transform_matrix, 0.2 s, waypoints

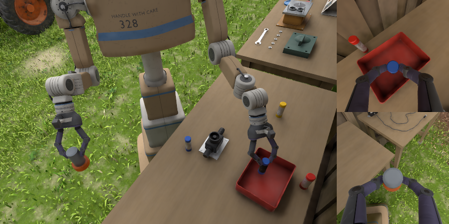R 491 -338 1085, 62 -7 -78, -12 -99 0, 33, tips 0 -26 145, 0 24 146. L 608 324 950, 61 4 -79, 7 -100 0, 20, tips 0 19 145, 0 -18 146. Base. Camera 963 -24 1711, -67 4 -74, 18 98 -11
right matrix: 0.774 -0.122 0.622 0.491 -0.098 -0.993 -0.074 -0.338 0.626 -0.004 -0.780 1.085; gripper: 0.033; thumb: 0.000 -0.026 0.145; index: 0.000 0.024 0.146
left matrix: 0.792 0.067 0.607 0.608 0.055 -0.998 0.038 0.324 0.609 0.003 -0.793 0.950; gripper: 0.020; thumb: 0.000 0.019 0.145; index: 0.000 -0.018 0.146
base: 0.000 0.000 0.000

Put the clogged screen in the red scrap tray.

right matrix: 0.774 -0.122 0.621 0.491 -0.097 -0.992 -0.074 -0.338 0.626 -0.003 -0.780 1.085; gripper: 0.019; thumb: 0.000 0.001 0.134; index: 0.000 -0.013 0.128
left matrix: 0.790 0.067 0.610 0.608 0.054 -0.998 0.040 0.324 0.611 0.001 -0.792 0.935; gripper: 0.006; thumb: 0.000 -0.005 0.134; index: 0.000 0.018 0.126
base: 0.000 0.000 -0.001
